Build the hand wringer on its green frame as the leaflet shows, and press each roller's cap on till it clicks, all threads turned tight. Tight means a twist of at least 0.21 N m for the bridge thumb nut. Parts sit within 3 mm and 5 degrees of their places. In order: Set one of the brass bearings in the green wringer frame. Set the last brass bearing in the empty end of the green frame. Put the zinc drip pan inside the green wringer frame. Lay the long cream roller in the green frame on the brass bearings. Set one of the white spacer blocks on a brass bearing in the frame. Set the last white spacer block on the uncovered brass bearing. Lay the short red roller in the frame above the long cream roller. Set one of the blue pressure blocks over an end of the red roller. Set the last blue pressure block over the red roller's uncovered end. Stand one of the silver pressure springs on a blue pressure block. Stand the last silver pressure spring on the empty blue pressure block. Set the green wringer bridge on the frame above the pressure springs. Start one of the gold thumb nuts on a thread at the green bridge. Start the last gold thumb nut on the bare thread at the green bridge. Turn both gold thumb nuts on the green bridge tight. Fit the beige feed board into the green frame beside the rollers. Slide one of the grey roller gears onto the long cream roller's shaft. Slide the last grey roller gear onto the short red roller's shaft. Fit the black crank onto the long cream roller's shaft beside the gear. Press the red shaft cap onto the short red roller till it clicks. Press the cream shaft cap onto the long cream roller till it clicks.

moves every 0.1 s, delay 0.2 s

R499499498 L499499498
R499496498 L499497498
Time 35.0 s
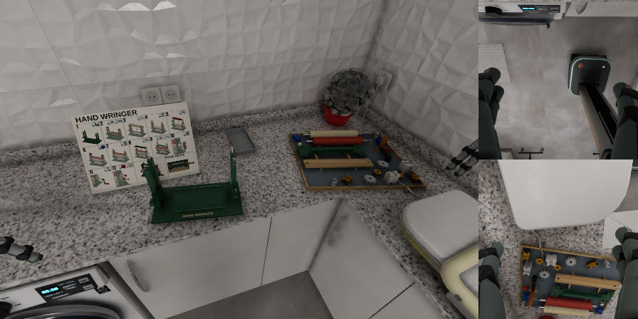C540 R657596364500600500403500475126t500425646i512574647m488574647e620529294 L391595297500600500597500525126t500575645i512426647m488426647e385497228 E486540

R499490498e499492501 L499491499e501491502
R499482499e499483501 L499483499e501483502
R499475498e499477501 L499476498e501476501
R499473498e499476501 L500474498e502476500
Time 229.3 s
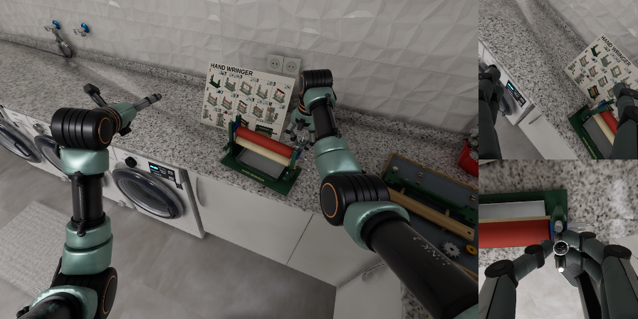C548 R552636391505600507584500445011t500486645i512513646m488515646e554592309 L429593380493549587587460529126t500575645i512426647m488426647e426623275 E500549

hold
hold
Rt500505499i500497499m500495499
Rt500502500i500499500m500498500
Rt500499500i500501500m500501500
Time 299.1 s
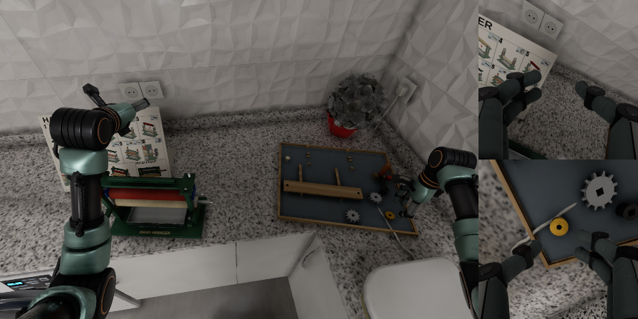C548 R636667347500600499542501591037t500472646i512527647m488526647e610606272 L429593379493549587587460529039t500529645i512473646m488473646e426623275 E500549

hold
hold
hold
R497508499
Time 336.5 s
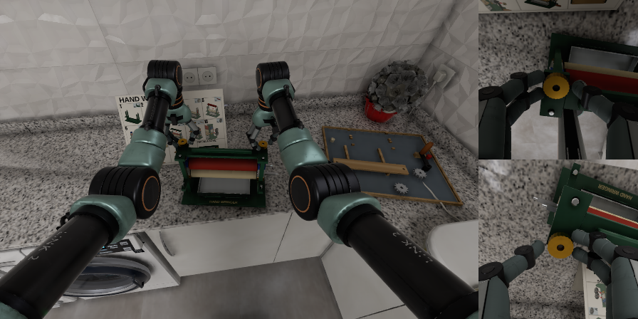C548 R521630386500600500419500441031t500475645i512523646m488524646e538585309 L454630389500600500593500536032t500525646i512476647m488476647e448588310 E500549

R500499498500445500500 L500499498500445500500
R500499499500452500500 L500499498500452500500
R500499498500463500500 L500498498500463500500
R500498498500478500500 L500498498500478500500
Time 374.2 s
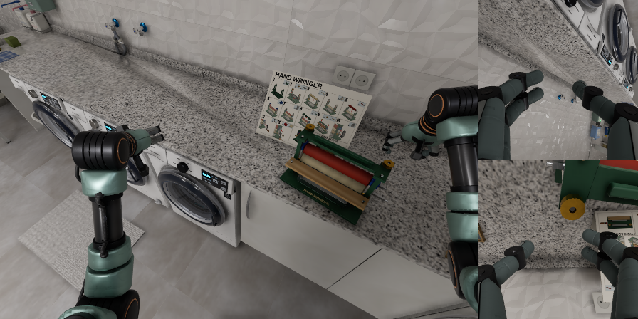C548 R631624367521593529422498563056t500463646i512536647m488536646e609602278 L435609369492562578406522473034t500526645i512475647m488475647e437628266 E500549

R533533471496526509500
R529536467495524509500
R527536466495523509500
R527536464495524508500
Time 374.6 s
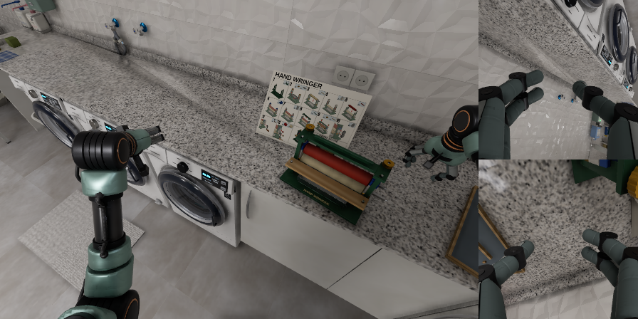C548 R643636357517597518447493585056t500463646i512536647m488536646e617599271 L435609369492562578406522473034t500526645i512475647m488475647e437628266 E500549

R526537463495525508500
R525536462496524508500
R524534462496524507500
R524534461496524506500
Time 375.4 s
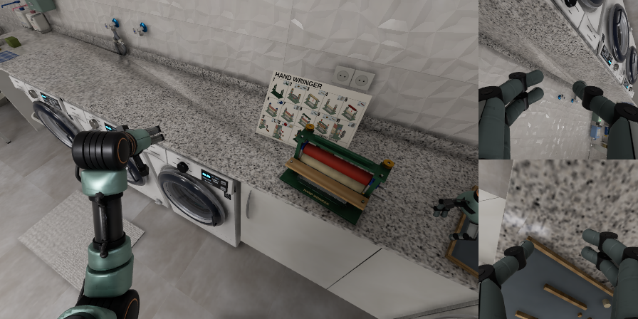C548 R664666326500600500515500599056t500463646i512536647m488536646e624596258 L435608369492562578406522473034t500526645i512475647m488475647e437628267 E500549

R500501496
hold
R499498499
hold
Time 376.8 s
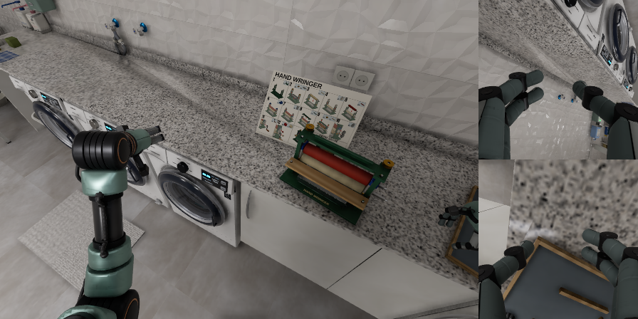C548 R665667325500600500518500598056t500463646i512536647m488536646e625595257 L435608369492562578406522473034t500526645i512475647m488475647e438628267 E500549

B526476466
B533467455
B539461447
B544456440
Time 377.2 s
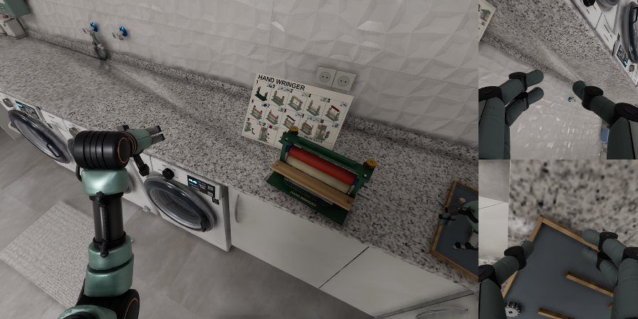C548 R665667325500600500518500598056t500463646i512536647m488536646e624595258 L435609369493562578406522473034t500526645i512475647m488475647e436628264 E500549

B546454436
B548451433
B547453435
B546454437
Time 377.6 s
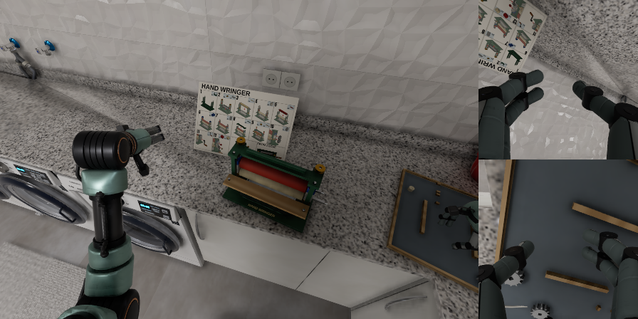C548 R665668324500600500518500598056t500463646i512536647m488536646e622595256 L435609369492562578406522473034t500526645i512475647m488475647e434628262 E500549

B542458442
B537463449
B531469456
B524477467
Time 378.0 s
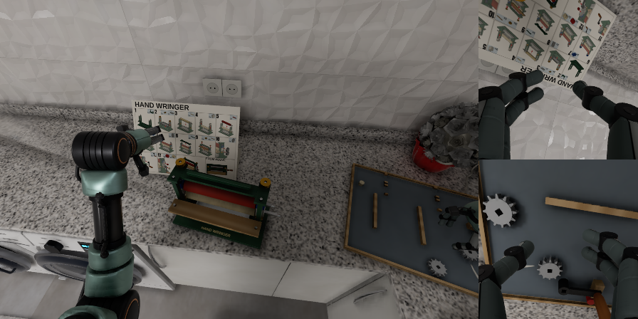C548 R664668324500600500518500598056t500463646i512536647m488536646e624595255 L434609368492562578406521473034t500526645i512475647m488475647e436628265 E500549

B515485479
hold
hold
hold
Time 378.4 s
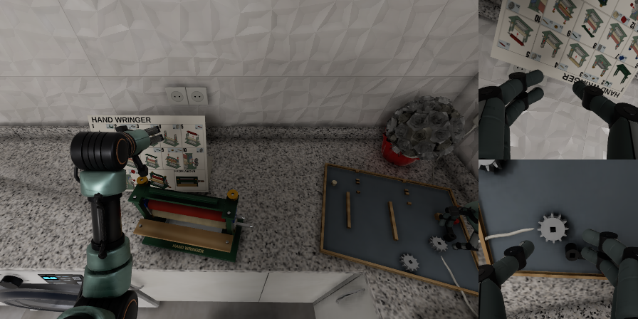C548 R664668324499600500518500598056t500463646i512536647m488536646e624595254 L434609368492562578406521473034t500526645i512475647m488475647e435628265 E500549

hold
hold
hold
hold
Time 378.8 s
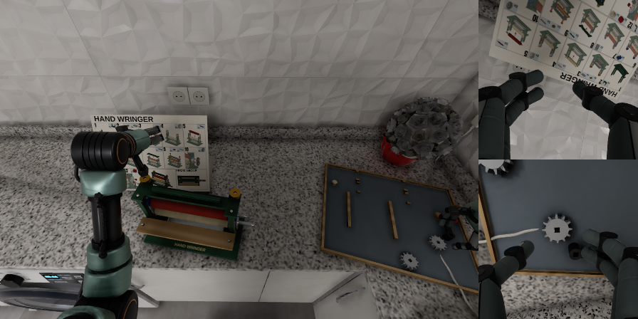C548 R665667325500600500518500598056t500463646i512536647m488536646e626595257 L435608369492562578406522473034t500526645i512475647m488475647e438628267 E500549

hold
hold
hold
hold
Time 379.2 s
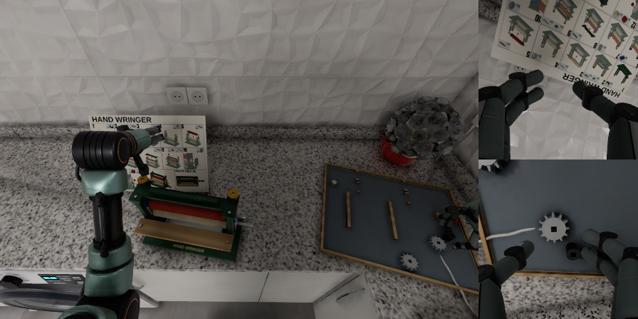C548 R665668324500600500518500598056t500463646i512536647m488536646e625595256 L435608369492562578406522473034t500526645i512475647m488475647e437628266 E500549

R498508497
R497519496500501500500
R497526495
R497526495
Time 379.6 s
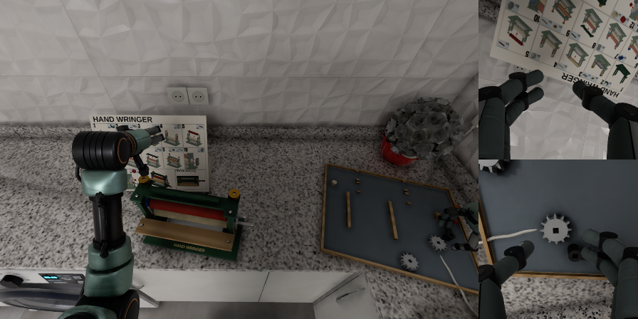C548 R664671324500600500519500598056t500463646i512536647m488536646e624597257 L435609369492562578406522473034t500526645i512475647m488475647e437628267 E500549

R497522496
R498517498
R499509499
hold
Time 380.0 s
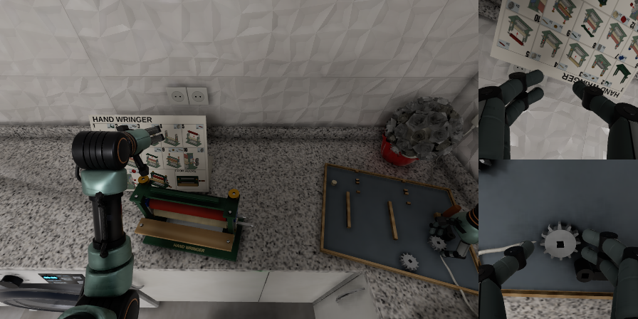C548 R664682323500600500519500598056t500463646i512536647m488536646e620601259 L435608369492562578406522473034t500526645i512475647m488475647e437628267 E500549

hold
hold
Rt500504500i500495500m500496500
Rt500512500i500488500m500488500
Rt500512500i500488500
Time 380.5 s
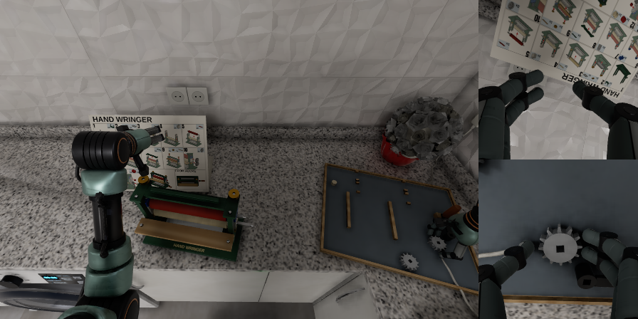C548 R664682323500600500519500598055t500463646i512535647m488535646e620601260 L435608369492562578406522473034t500526645i512475647m488475647e437628267 E500549

Rt500505500i500497500m500497500
Rt500506498i500495498m500496499
Rt500515495i500488496m500489497
Rt500525490i500481493m500481494
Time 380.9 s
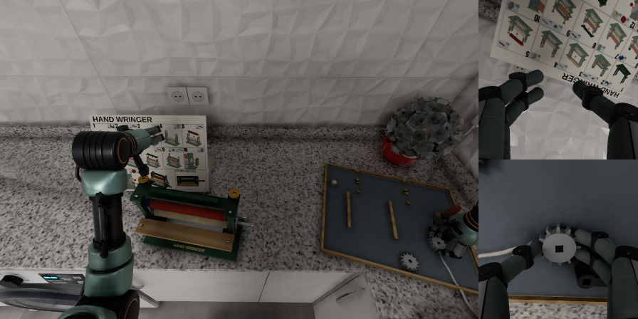C548 R664682323500600500519500598038t500472646i512527647m488527646e620601260 L435609369492562578406522473034t500526645i512475647m488475647e437628266 E500549

Rt500524490i500481494m500481494
R499497499t500520493i500484496m500483496
R499492499t500517494i500486496m500485496
R499486499t500517495
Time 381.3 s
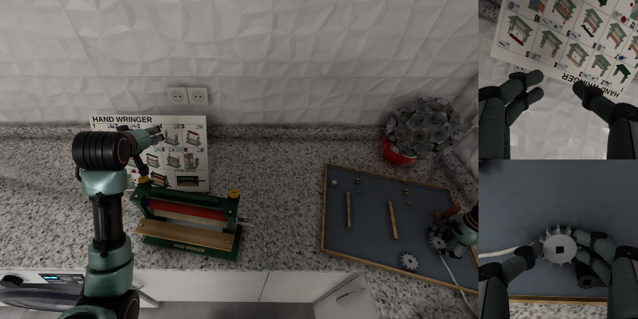C548 R664682323500600500519500598033t500475644i512525646m488526646e620601260 L435608369492562578406522473034t500526645i512475647m488475647e437628267 E500549

R499479499
R499474499
R499476499t500520493i500484495m500483495
R498482498t500522491i500482494m500481494
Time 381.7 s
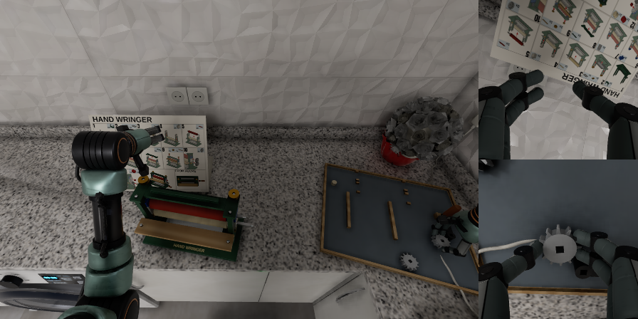C548 R664675323500600500519500598033t500475645i512525646m488526646e623598256 L435608369492562578406522473034t500526645i512475647m488475647e437628266 E500549

R498490498t500525490i500480494m500479493
hold
hold
hold
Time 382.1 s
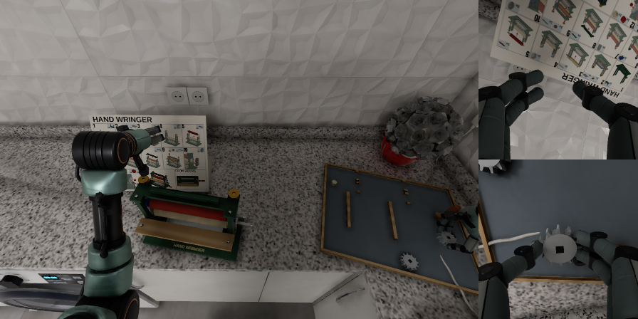C548 R664671323500600500519500598033t500475645i512524646m488525646e625596255 L435609369492562578406522473034t500526645i512475647m488475647e437628267 E500549

hold
B501503497
B501507494
B501507494
hold
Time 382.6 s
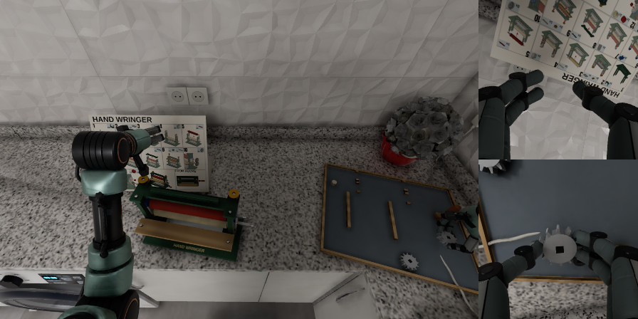C548 R663671323500600500519500598033t500475645i512524646m488525646e624596255 L434608369492562578406522473034t500526645i512475647m488475647e436628267 E500549

hold
hold
hold
hold
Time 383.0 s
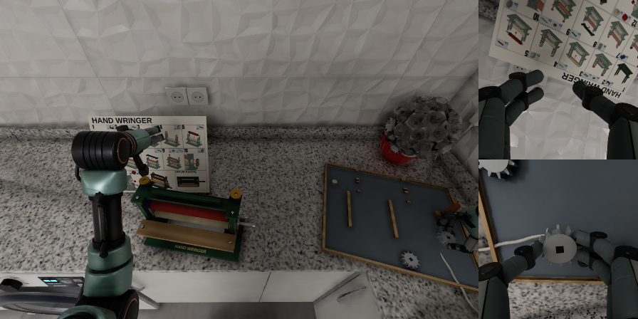C548 R664671323500600500519500598033t500475645i512524646m488525646e626596255 L435609369492562578406522473034t500526645i512475647m488475647e438628267 E500549

hold
hold
hold
hold
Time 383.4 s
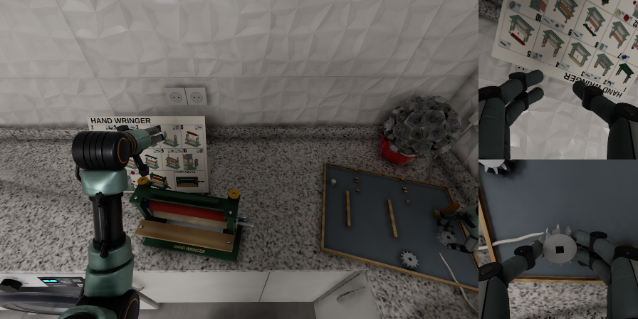C548 R663671323500600500519500598033t500475645i512524646m488525646e624596255 L435608369492562578406522473034t500526645i512475647m488475647e437628267 E500549

hold
R491498500500500503500
R479497501500499507500
R463496503500498512500
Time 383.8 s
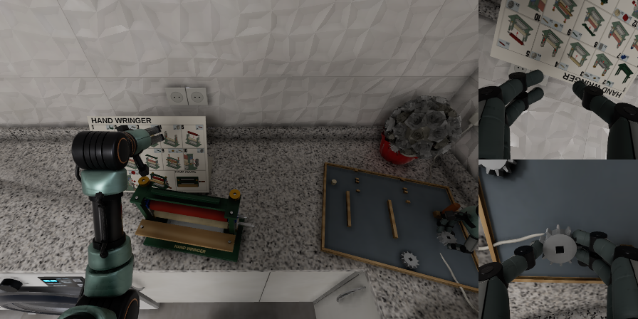C548 R662671323498600500519500598033t500475645i512524646m488525646e624596255 L435608369492562578406522473034t500526645i512475647m488475647e437628267 E500549

R451495505501498517500
R444495505501498520500
R444495505501498520500
R444496504501498520500
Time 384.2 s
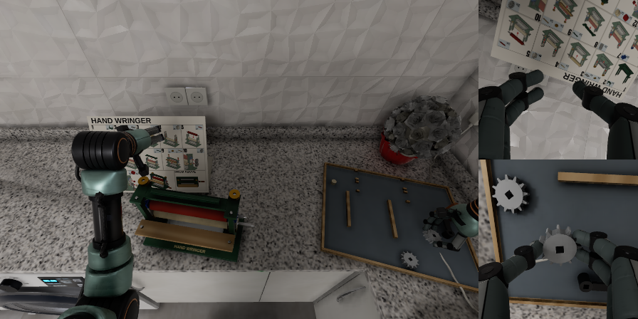C548 R647670325480598501516503599033t500475645i512524646m488525646e623598254 L435609369492562578406522473034t500526645i512475647m488475647e437628267 E500549

R442497504501498520500
R442498503501498520500
R442498503502499520500
R443498502502499519500
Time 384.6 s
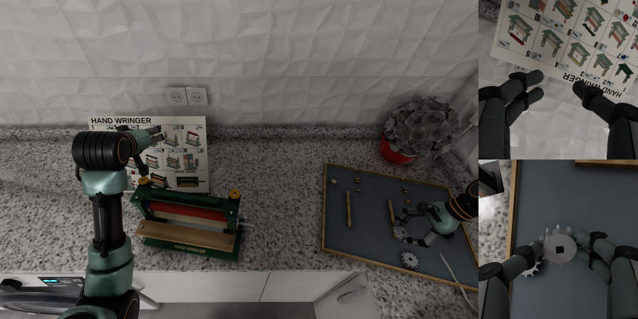C548 R623669327453589501512506599033t500475645i512524646m488525646e620603254 L435609369492562578406522473034t500526645i512475647m488475647e437628267 E500549

R442499502502499519500
R440499501502499520500
R442498501503499519500
R442498501503500519500
